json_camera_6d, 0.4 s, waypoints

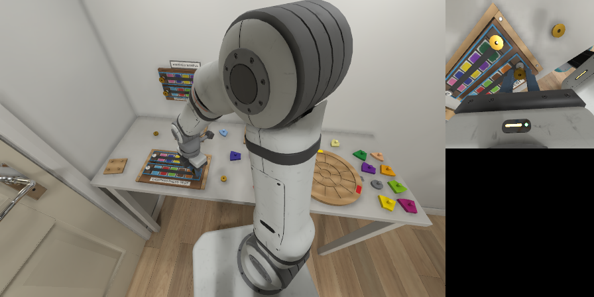R -111 89 668, -1 65 76, 74 51 -43, 25. Base. Camera 1444, 0 -66 -75
{"arm": {"position": [-0.111, 0.089, 0.668], "rotation": [0.671, -0.561, 0.485, 0.742, 0.512, -0.433], "gripper": 0.025}, "base": [0.000, 0.000, 0.000]}

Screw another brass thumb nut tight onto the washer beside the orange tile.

{"arm": {"position": [-0.104, 0.088, 0.676], "rotation": [0.678, -0.556, 0.480, 0.735, 0.517, -0.438], "gripper": 0.015}, "base": [0.000, 0.000, 0.001]}
